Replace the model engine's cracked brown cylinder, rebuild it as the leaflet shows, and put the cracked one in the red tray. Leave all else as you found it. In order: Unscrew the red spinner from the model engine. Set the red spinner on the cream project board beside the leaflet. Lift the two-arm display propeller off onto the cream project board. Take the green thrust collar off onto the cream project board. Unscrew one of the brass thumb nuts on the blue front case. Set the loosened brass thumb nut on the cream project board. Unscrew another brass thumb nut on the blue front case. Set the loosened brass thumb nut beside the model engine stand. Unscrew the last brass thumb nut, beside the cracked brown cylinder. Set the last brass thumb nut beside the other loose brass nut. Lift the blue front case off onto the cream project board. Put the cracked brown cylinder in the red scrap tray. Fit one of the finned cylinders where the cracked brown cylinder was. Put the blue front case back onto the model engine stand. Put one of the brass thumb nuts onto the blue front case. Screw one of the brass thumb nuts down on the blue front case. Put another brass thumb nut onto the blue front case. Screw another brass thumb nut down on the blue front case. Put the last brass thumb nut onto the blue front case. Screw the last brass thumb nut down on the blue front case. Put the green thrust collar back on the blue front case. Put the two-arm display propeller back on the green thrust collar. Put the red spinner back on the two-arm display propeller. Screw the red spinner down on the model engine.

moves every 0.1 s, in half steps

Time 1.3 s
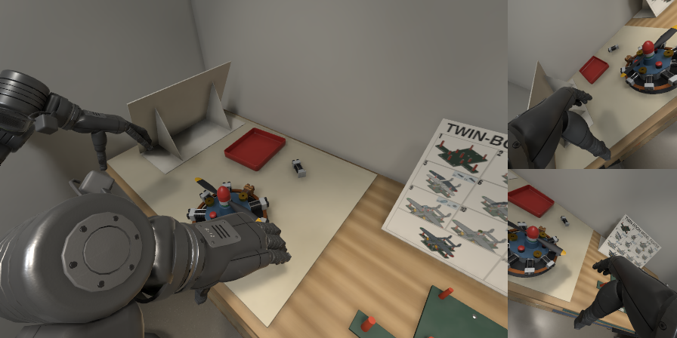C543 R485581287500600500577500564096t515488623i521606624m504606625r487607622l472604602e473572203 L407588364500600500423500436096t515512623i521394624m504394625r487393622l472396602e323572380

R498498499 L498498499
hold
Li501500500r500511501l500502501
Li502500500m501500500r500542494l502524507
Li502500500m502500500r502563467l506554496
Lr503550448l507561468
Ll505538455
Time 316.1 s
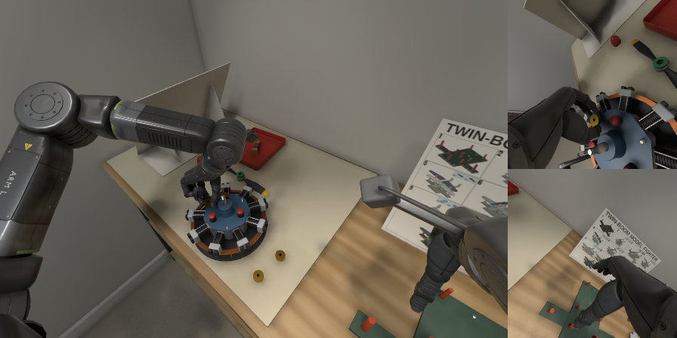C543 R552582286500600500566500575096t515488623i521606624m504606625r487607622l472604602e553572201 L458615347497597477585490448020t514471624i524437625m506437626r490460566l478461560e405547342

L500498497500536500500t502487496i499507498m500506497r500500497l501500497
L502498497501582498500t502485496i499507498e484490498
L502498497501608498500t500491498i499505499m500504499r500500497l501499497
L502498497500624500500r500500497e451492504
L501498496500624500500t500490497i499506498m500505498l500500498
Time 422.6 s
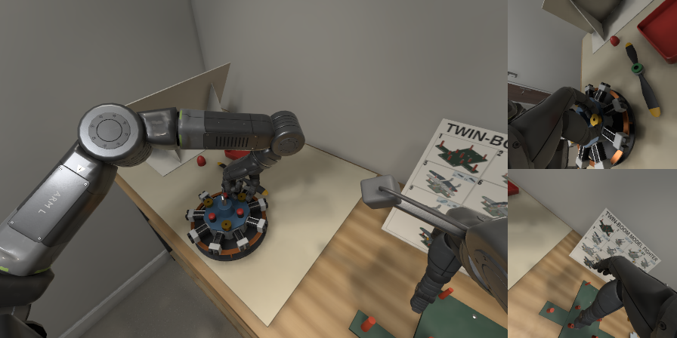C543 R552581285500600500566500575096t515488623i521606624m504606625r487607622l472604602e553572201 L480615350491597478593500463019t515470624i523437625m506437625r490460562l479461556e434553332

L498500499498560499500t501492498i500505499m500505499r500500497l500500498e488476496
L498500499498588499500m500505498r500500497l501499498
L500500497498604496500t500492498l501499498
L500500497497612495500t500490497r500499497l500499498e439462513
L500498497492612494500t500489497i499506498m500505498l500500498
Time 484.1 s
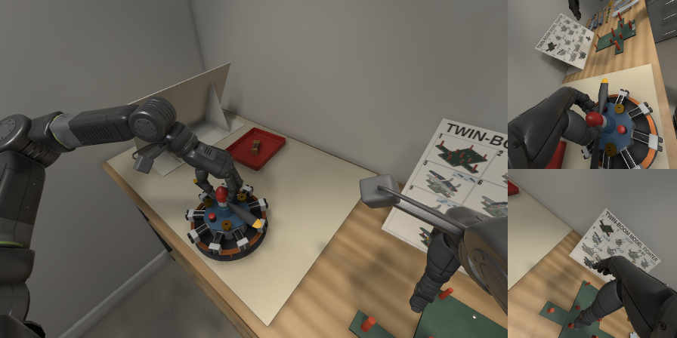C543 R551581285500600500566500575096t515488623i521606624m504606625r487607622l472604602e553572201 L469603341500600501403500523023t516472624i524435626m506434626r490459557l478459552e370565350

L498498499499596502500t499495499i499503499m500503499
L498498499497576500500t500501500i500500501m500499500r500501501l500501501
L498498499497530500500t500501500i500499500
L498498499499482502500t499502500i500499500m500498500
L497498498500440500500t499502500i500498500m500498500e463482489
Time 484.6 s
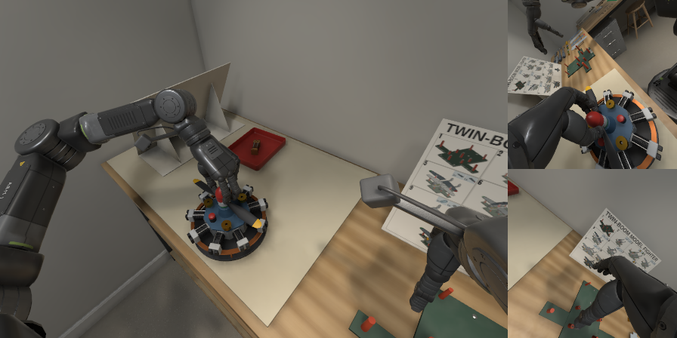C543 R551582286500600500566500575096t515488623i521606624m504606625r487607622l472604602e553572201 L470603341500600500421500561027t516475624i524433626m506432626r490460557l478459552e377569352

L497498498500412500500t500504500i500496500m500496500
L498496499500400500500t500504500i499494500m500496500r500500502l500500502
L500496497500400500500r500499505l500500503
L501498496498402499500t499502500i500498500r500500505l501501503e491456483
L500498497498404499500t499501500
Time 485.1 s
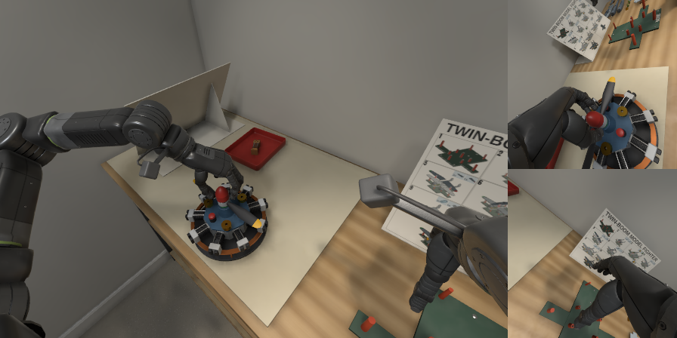C543 R551581286500600500566500575096t515488623i521606624m504606625r487607622l472604602e553572201 L469603341500600500400500493037t516479624i523426626m506427626r490459561l478459555e368561348

L500498497500402500500i500501499r500500502l500500502
L501498498500398500500r500500502l500500503
L501498498500392500500r500500502l500500502e573432481
L500496500500388500500r500500502
L498496499502386501500r500500502l500500501
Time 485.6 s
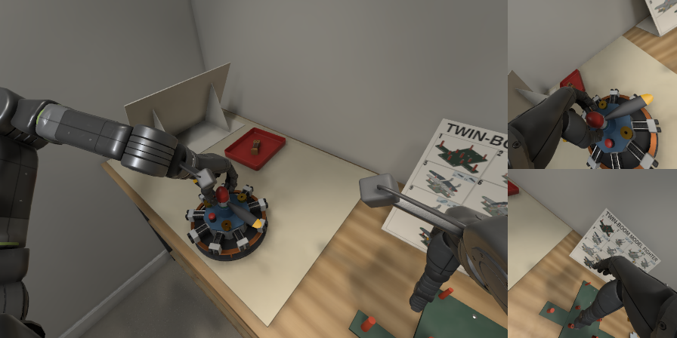C543 R551581286500600500566500575096t515488623i521606624m504606625r487607622l472604602e553572201 L470603341500600500450500413037t515479624i524427625m506427626r490460565l478460558e381547344

L498498499502386501500e609450469
L498498499500386500500t500495500i500504500m501506499l501501501
L498498499500386500500e601474465
L498500496499396502500t500495500i500504500m500506500e588480465
L498498496499418502500t500496500i500504500m500505500e565476462
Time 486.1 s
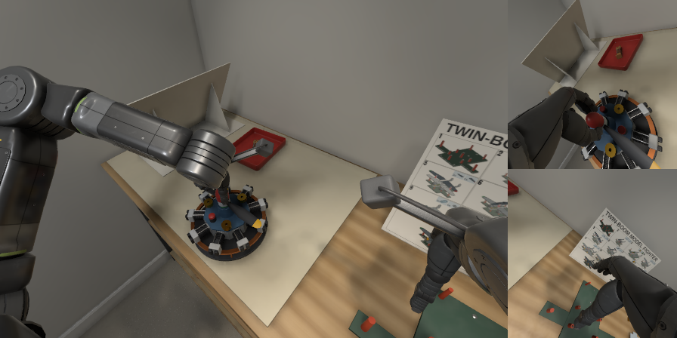C543 R552582285500600500566500575096t515488623i521606624m504606625r487607622l472604602e553572201 L470603341500600500543500410028t515475624i524431625m507433625r490460566l479461559e406538336

L498496499500446500500t500501500i500504500m500505500
L497498500500474500500i500504501m500500499
Lt501496499i500499500m500503499
Lt501489498i499502499m499505498r500500498l500500499
Lt501487497i499503498m500506498r500500497l500500497
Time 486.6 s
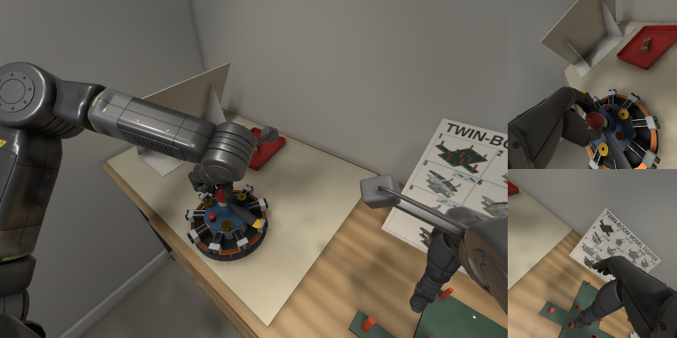C543 R551581285500600500566500575096t515488623i521606624m504606625r487607622l472604602e553572201 L470603341500600500565500424026t515475624i524433625m506434625r490460566l479461559e411536333

L498498499500504500500t501489498l501500497
L497498500500520500500i500504499m500506498r500500497
L497498500500542500500r500500497l501499498
L497498500500572500500l500500498e446496513
L497498500498598499500t500490498r500500497l500500498
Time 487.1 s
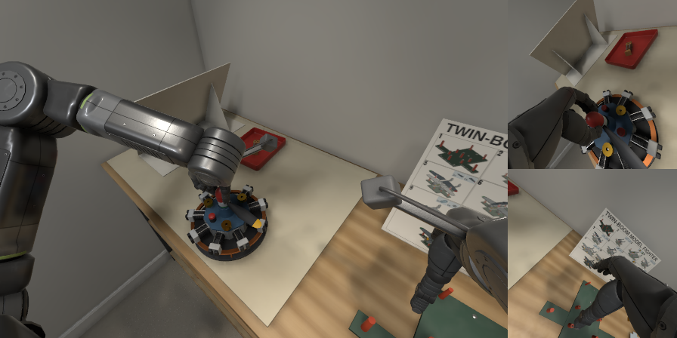C543 R552581285500600500566500575096t515488623i521606624m504606625r487607622l472604602e553572201 L470603341499600500541500409025t515473624i524434625m506434625r490460561l479460555e406536334

L497498500498610499500l500500498
L497498500501612498500r500500497l500499498e397534536
L498498499501612498500
L498498499500612500500e398556532
L498498499500610500500r499499499l500499499
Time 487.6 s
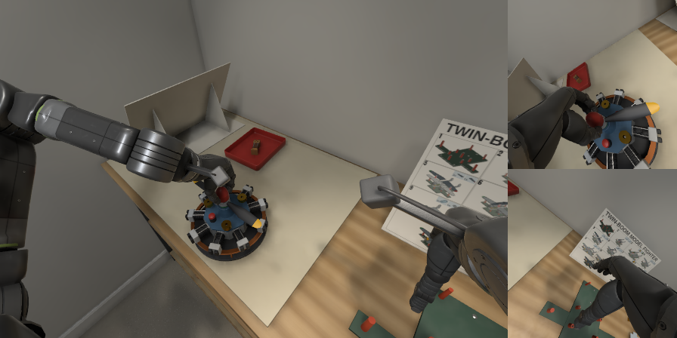C543 R551581286500600500566500575096t515488623i521606624m504606625r487607622l472604602e553572201 L470603341500600500448500415025t515474625i524434625m506434625r491460558l479460552e381545343

L498498499500608500500
L498500499500602500500r500499499l500499499e440562519
L498498499500600500500t499490498r500499499l500499499
L498498499501598498500t499489497m500506498
L498498499501598498500t499487496i499504499m500507497r500499499e507562523
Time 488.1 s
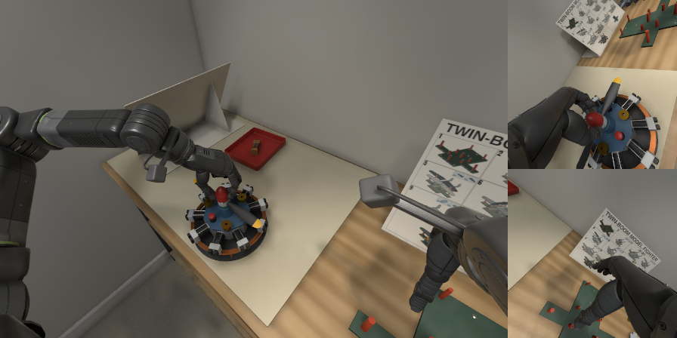C543 R551581286500600500566500575096t515488623i521606624m504606625r487607622l472604602e553572201 L470603341499600500401499487025t515474625i524434625m506434625r490458557l478458551e368560347

L498498499500604500500t500489497r500498499
L498500499500608500500r500499500e550554527
L500498497500596500500t500495499i500502500m500503499
L500498497500574500500t500501500i501500500m500500501r500501500
L500498497500532500500i500499500m500499500r500501500
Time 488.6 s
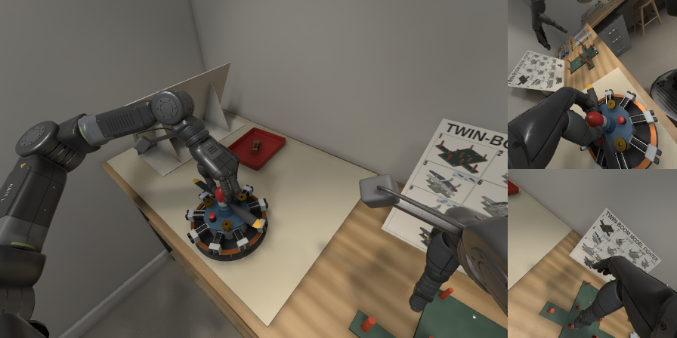C543 R551582286500600500566500575096t515488623i521606624m504606625r487607622l472604602e553573201 L470603341500600500423500563026t516475624i524434625m507434625r490458556l478458551e378571353

L497498498501484498500t499501500i500498500m500498500
L496498499503440500500t499501500i500497500m500497500e457484489
L498498499500412500500t499503500i500496500m500496500
L500498497500400500500t500504500i500496500m500495500r500501504l500502504
L500500497500400500500t500503500l500501503e471468485
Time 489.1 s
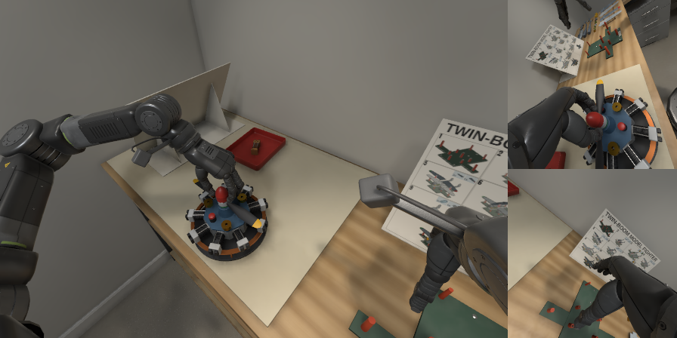C543 R551581285500600500566500575096t515488623i521606624m504606625r487607622l472604602e553572200 L469603341499600500402499520034t515478624i524429625m507429625r490459557l478459552e370568350

L501498498501400498500r500501507l501502505
L498496499500400497500i500499500l500500503e510452485
L500496497498396499500r500500504l500500503
L500496497500392500500l500500502
L501498498500388500500r500500502e581436485
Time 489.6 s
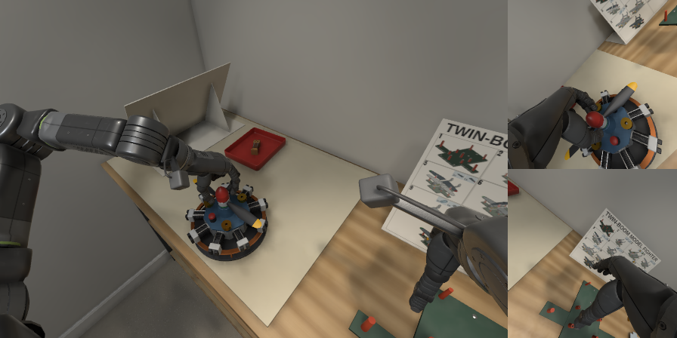C543 R551581286500600500566500575096t515488623i521606624m504606625r487607622l472604602e553572201 L469603341500600500423500436038t515480624i524427625m507427626r490460565l478460557e374556347

L500498500500388500500l501501502
L498498499500386500500
L498498499500384500500t500499500m500501500e610452470
L500498497500384503500t500495500i500504500m500506500e608456463
L498498496499386502500e601452450
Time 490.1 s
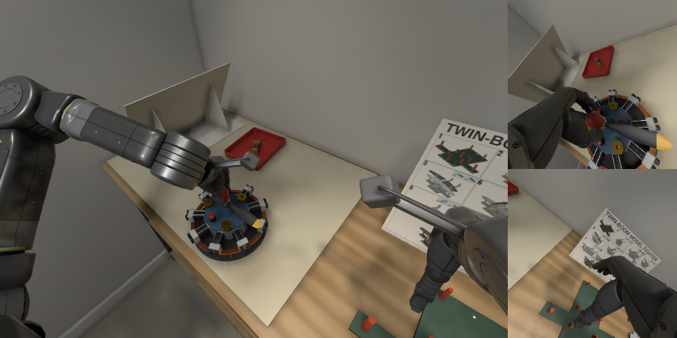C543 R551581286500600500566500575096t515488623i521606624m504606625r487607622l472604602e553572201 L470603342501600500512500401035t515478624i524428625m507429626r490460566l479461559e398542341

L498500496499402502500t500495500i500504500m500506500e581452446
L498496499500422500500t500495500i500504500m500506500
L497496498500466500500t500496500i500504500m500501499
L497500500500514500500t500501500i500505500e494496498
L497500500500560500500t501496499i499501500m499505498
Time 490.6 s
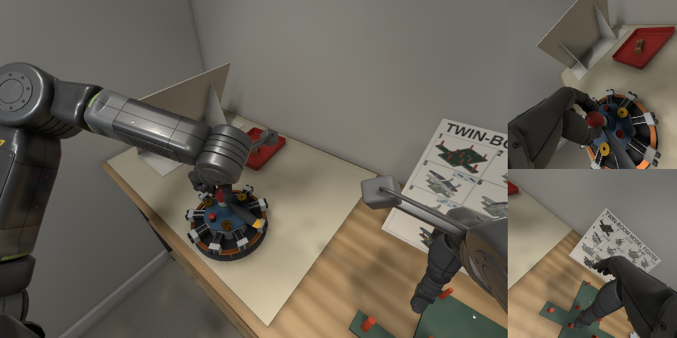C543 R552582285500600500566500575096t515488623i521606624m504606625r487607622l472604602e553572201 L470603341500600500556500417026t514474625i524433626m507432626r490460566l479461559e409536334

L497500500500590500500t501490497i499503499m499508498r500500498l500500498
L497498498500608500500t501488497i499503499r500500497
L498498499500612500500i499504499l501500497
L498498499500612500500t500490498r500500497
L498498499500612500500t499489497i500505498r500500497l501499498
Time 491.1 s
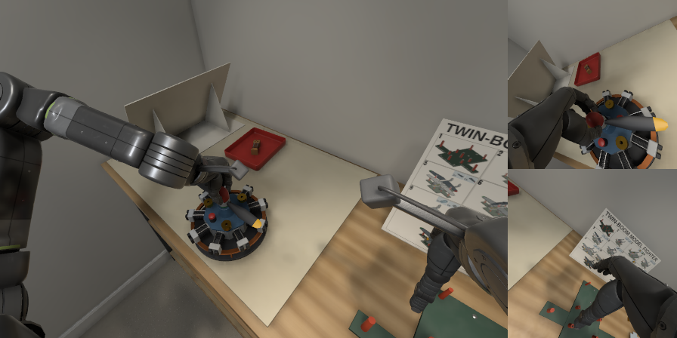C543 R551581285500600500566500575096t515488623i521606624m504606625r487607622l472604602e553572201 L470603341500600500471500404025t516473624i523433625m506434625r491460563l479461556e388542341

L498498499500612500500l500500498
L498498499500608500500i500505499r500500497l500500498e417564521
L498498499500604500500
L498498499500600500500r499500497l500499498
L498498499498596499500t500486497i499506499m501507498l500499498
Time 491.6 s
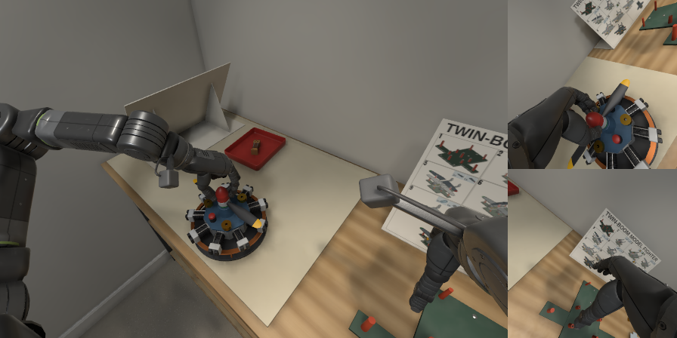C543 R551581286500600500566500575096t515488623i521606624m504606625r487607622l472604602e553572201 L470603341499600500406500466024t515473624i524433625m506434625r490460559l479460553e369558347

L498498499500596500500t499490498i499504499m501505499r500499498e496542515
L498498499500598500500l500499499
L498498499500604500500t499488497i499505499m500506498r500499499l500499499e540548524
L498500499500602500500t500493498i500503499m500504498
L498498499501584498500t500499500i500501500m500501500l500501500
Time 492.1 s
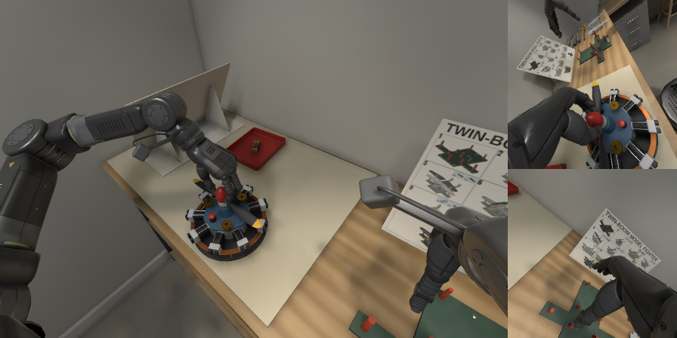C543 R551582286500600500566500575096t515488623i521606624m504606625r487607622l472604602e553572201 L470603341500600500413500550024t515473624i524433625m507434626r490459557l478459551e375569352

L500498497501558498500t500501500i500499500m500499500r500501501
L498498496500530500500t500502500i500499500m500498500
Lt500502500i500498500m500498500
Lt500502500i500497500m500497500
Lt500504500i500495500m500494500r500500502l501500502
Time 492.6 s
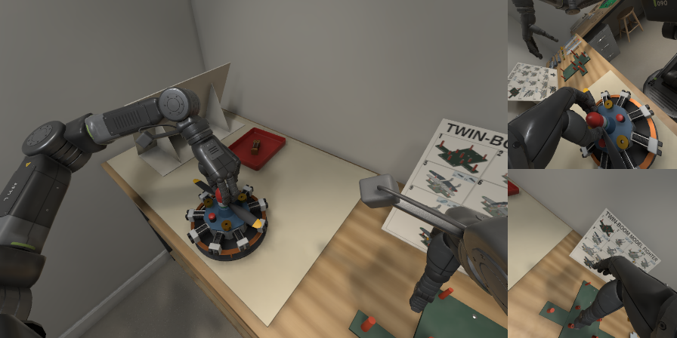C543 R551581286500600500566500575096t515488623i521606624m504606625r487607622l472604602e553572201 L470603341500600500429500571030t515476625i524431626m507431626r490460558l478460552e380571353

Lm500496500l501501505
Li500498500r500499504
Lr500500504e497490498
L498498499500482500500r500501503l500500502
L498498499500460500500r500501503l500500502
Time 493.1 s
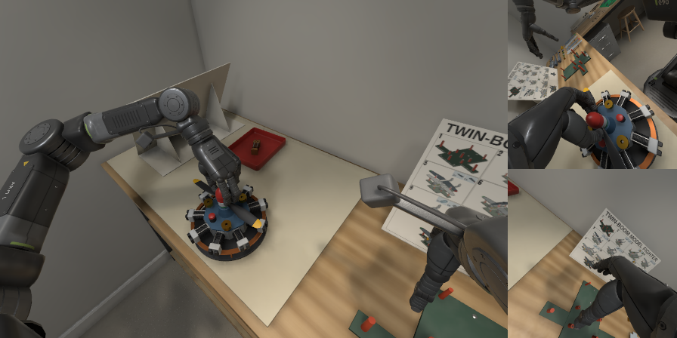C543 R551581286500600500566500575096t515488623i521606624m504606625r487607622l472604602e553572201 L470603341500600500427500568037t515479625i524427625m507427626r490460563l479461557e379570353

L497498500500432500500
L497498500501410498500r500500502l500500502
L498498499501400498500e456466481
L500496497500398500500r500499501
L501496496500402500500
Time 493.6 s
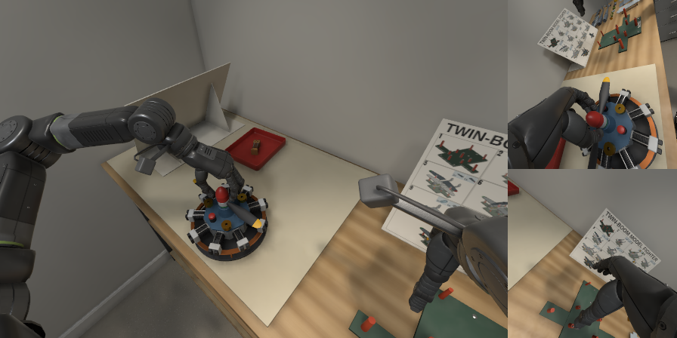C543 R551581286500600500566500575096t515488623i521606624m504606625r487607622l472604602e553572201 L469603341499600500400499500038t515480625i524427625m507427626r490460565l479461559e368564349

L501498496500404500500
L500498497500402500500
L500498500501396498500e553444488
L500496500501392498500
L501496498500388500500e591434478
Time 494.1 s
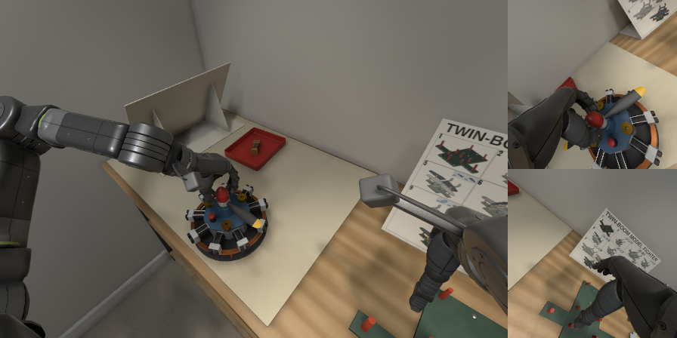C543 R551581286500600500566500575096t515488623i521606624m504606625r487607622l472604602e553572201 L469603341500600500436500423038t515480625i524427625m507427626r490460566l479461560e377552346

L500498497500386500500
L498498499500386500500e607448467
L498498499500386500500t500494500i500505500m500506500
L498498499499386502500e601468462
L498500496499398502500i500506500m500506500e583470459
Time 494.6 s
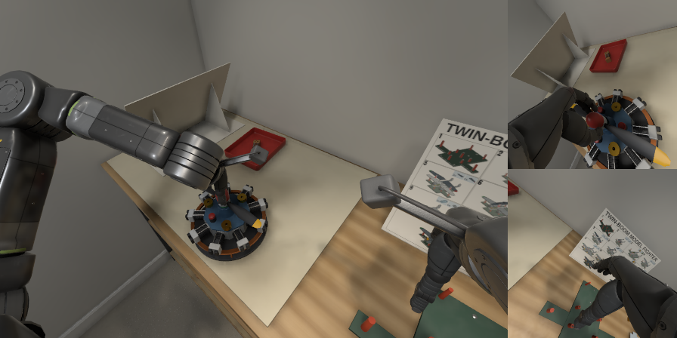C543 R551581285500600500566500575096t515488623i521606624m504606625r487607622l472604602e553572201 L470603341500600500529500404030t515476625i524431626m507431626r490460566l479461560e402540339

L498498499500420500500t500500499i500506500m500506500e564474461
Li500506500m500502499
L496498499500508500500t500497499i499501499m500503498e498490493
L497498498500554500500t501491499i499503499m499506498r500500499l500500499e464496507
L497498498500590500500t501486497i499505498m499508497r500500497l501500497
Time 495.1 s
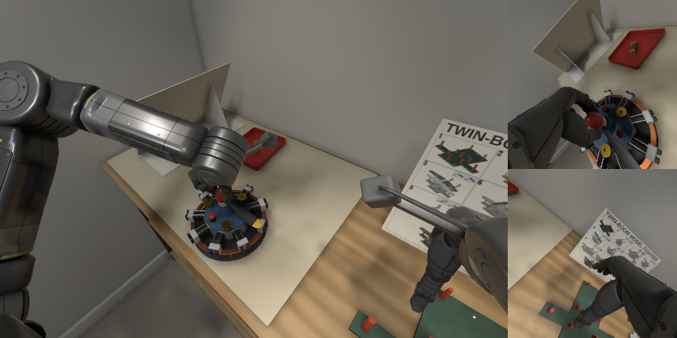C543 R552581285500600500566500575096t515488623i521606624m504606625r487607622l472604602e553572201 L470603341500600501547501412025t516474624i524435625m506434626r490460566l478461559e407536334

L497498498498608499500t500486497i499507498e411516532
L496498499498614499500t499487497m500508497r500500497l501499497
L496498499500614500500i499507498r500500497l501500498
L497498500500614500500l500500498e397556533
L498498499500612500500r499500497l500500498
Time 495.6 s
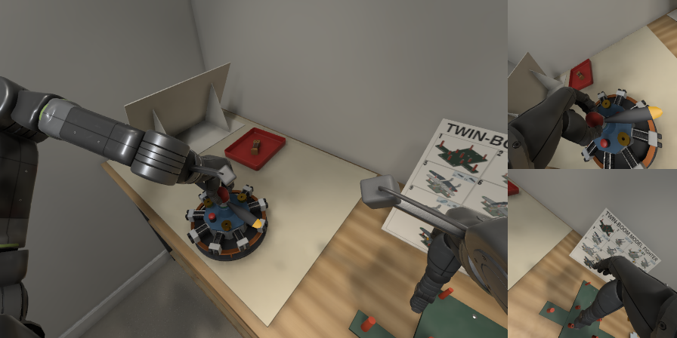C543 R551582285500600500566500575096t515488623i521606624m504606625r487607622l472604602e553572200 L470603341499600500455499411023t516473624i524435625m506434625r491460561l479461555e383544342

L497498500501610498500
L497498500500606497500t498487496r500499497l500499498e431564520
L497498500498600499500
L497498500498598499500
L499498502498598499500r499499499l500499498e495562522
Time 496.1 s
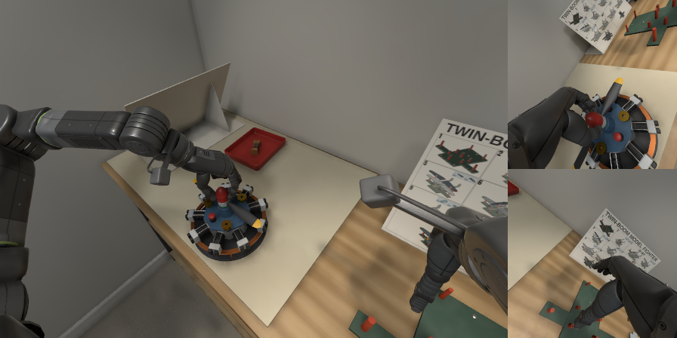C543 R551581285500600500566500575096t515488623i521606624m504606625r487607622l472604602e553572200 L470603341499600500402499481023t516473624i524435625m506434625r490459557l479460552e368559347

L499498502500600497500
L499498502500606500500
L499498502500602500500t498492498i499504499m500505498
L500498500498584499500t500499500i500501500m500501500l500500501
L500498500498550499500t500501500i500499500m500499500
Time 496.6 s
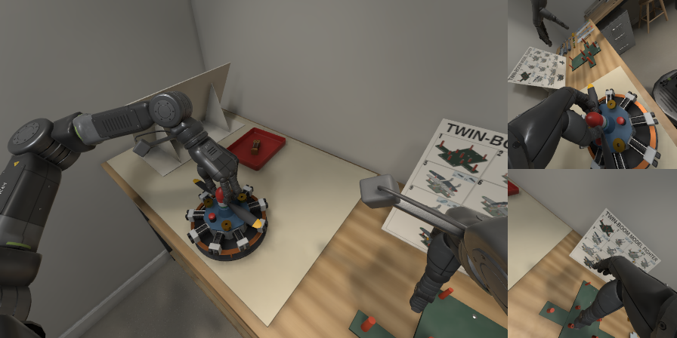C543 R551581286500600500566500575096t515488623i521606624m504606625r487607622l472604602e553572201 L470603341500600501420499560024t516474624i524435625m506434625r490458557l478459551e377569352

L500498500498502499500t500501500i500498500m500498500
L497498500500458500500t499502500i500498500m500498500r501500500
L497498500500422500500t499502500i500498500m500497500
L497498498500404500500t499504500i500494500m500495500r500500502l500500501
L498496499498398499500t499503500i499494500m500495500l501503503e461466482
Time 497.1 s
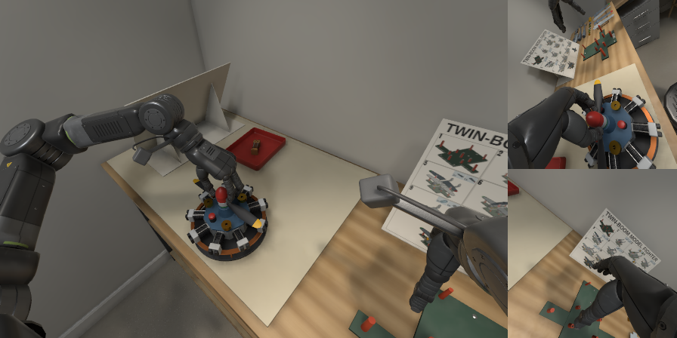C543 R551581286500600500566500575096t515488623i521606624m504606625r487607622l472604602e553572201 L470604342500600500406499535030t516476624i524431625m506431626r490458557l478459552e371568351

L500496497498400499500m500497500r500501506l501502504
L500496497500402500500i500499500r500501504l500501502
L500498497500402500500l500500502e523450487
L501498498500398500500r500500502
L501498498501396498500r500500502l501500502
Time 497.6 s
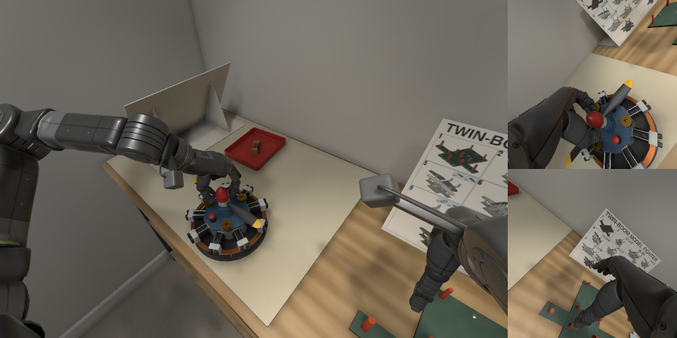C543 R551581286500600500566500575096t515488623i521606624m504606625r487607622l472604602e553572201 L469603341500600500417499444037t515479624i524427625m506427626r490459563l478461556e372556347

L501498498500390500500r500500502e582438483
L498498499500388500500r500500502l500500502
L498496499500386500500l500500502e606444469
L500498497500386500500t500498500i500503500m500504500
L500498497499386502500t500496500i500505500m500506500e606468466
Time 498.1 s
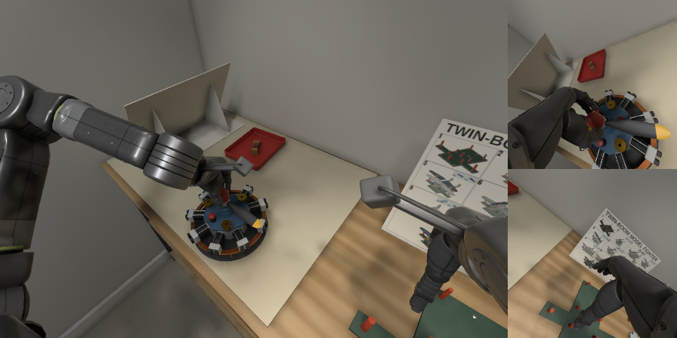C543 R551582285500600500566500575096t515488623i521606624m504606625r487607622l472604602e553572201 L470603341501600500499500400036t515479624i524427625m506428626r490459566l478461559e395542341

L498500499499390502500t500496500i500505500m500506500e596464456
L498498499500410503500t499496500i500505500m500506500
L497496498500432500500t499496500i500505500m500503499e552480467
L497498498500464500500t500501500i500505500m500500499
Lt501498500i500501500m500503499
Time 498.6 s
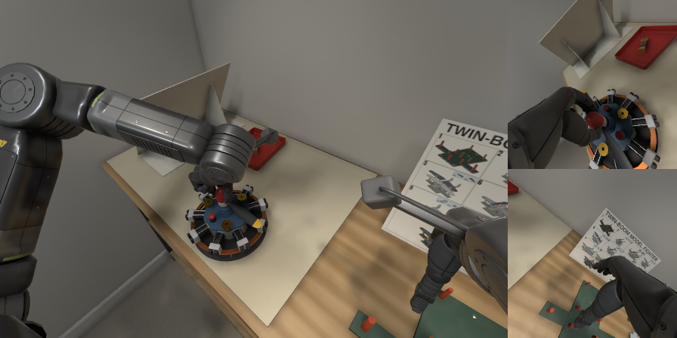C543 R552582285500600500566500575096t515488623i521606624m504606625r487607622l472604602e553572201 L470603341500600500563500422026t514475624i524434626m506433626r490459566l478461559e411536333

L498498499500498500500t502492498i499503498m500506498r500500499l500500499
Lt501489498i499505498m500507498r500500497l501500497
hold
L497498500500512500500r500500497l501499497
L497498500500534500500m499507498r500500497l501499498
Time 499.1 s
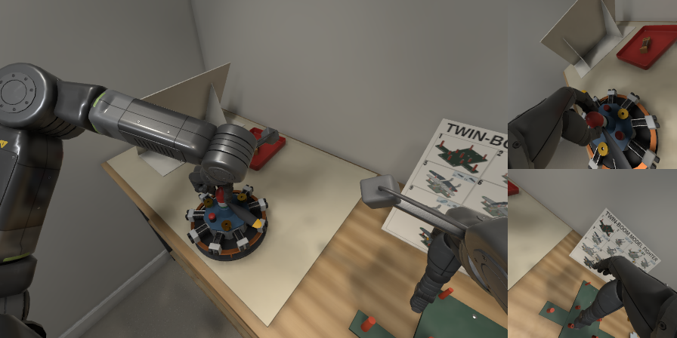C543 R551581285500600500566500575096t515488623i521606624m504606625r487607622l472604602e553572201 L470603341500600500563500422024t514473624i524434625m507434625r490459563l479461556e411536333

L497498500498562499500l500500498e457498512
L498498499498588499500i499506499m500506498r500500497l500500498
L498498499500606500500
L498498499500612500500t500490498r500499497l500499498e402526534
L498498499500612500500t500489497m500506498l500499498
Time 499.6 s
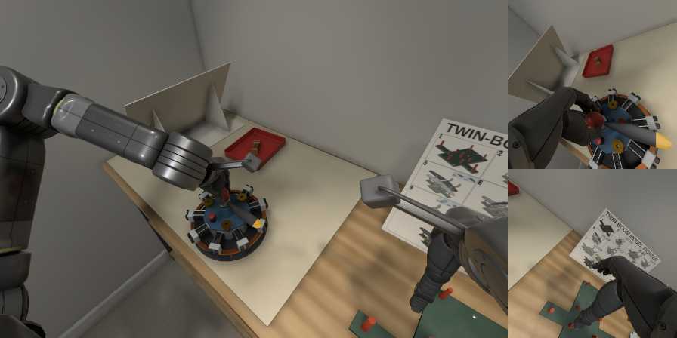C543 R551581286500600500566500575096t515488623i521606624m504606625r487607622l472604602e553572201 L470603341500600500492500400024t515474624i524435625m506435625r490459559l479460553e393539339

L498500499500612500500e396550532
L498500499500612500500r499499498l500499499
L498498499500608500500t501488497
L498498499498606499500t501487497i499506498m500507498r499499499e431564520
L498498499500600497500r500499499
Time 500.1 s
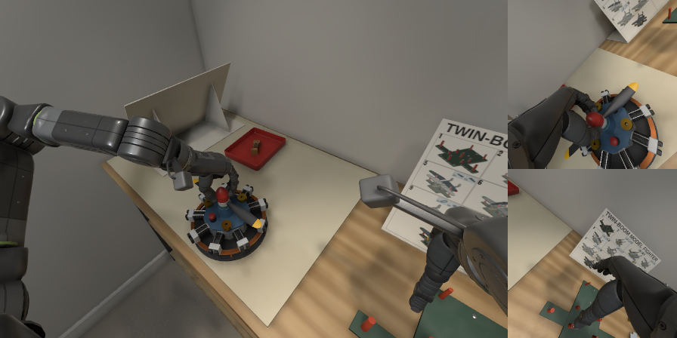C543 R551581286500600500566500575096t515488623i521606624m504606625r487607622l472604602e553572201 L470603341499600500414499449024t515474624i524435625m506435625r490458556l478458551e371553346

L498498499501598498500t500486496
L498498499501598498500m500507497e498560522
L498498499500600500500e520564526
L498498499500604500500
L500498497500602500500t500492498i499504499m500504498
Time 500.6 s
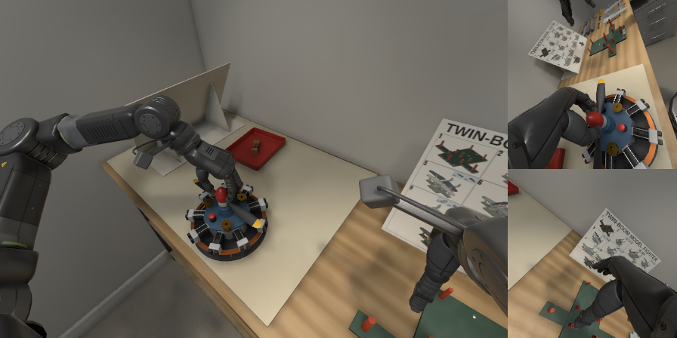C543 R551582286500600500566500575096t515488623i521606624m504606625r487607622l472604602e553573201 L470604341500600500405500533024t515473624i524434625m506435625r490457556l478458551e371568351

L500498497501586498500t500499500i500501500m500501500
L498498496501552498500t500501500i500499500m500499500
L497498498500502500500t499501500i500499500m500498500
L497498498502456501500t499502500i500498500m500498500
L497498498502420501500t500502500i500497500m500497500
